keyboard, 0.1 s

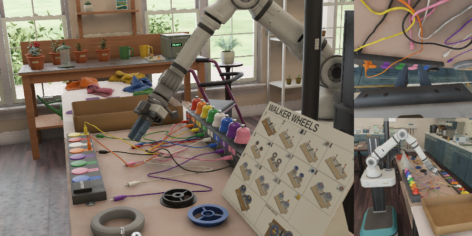R -155 408 1328, -54 70 -46, 64 0 -77, 24. Base. Camera 1302, -1 26 97, 100 4 0

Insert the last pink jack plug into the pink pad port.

> a4 f18 s3 x2
